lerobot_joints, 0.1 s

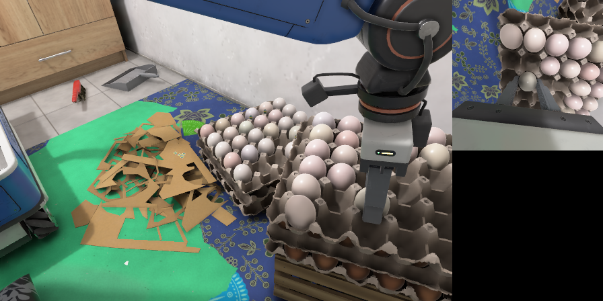R joints -44 76 32 -1 65 19, 1039 680 319, 10 8 -99, -44 90 3, 48. Camera 1129 343 678, -62 46 -64, 65 75 -9
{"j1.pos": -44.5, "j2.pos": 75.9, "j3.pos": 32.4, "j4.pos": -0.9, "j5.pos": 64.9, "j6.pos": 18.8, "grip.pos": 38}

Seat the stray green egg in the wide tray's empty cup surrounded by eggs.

{"j1.pos": -43.6, "j2.pos": 74.5, "j3.pos": 35.1, "j4.pos": 2.4, "j5.pos": 62.7, "j6.pos": 16.6, "grip.pos": 33}
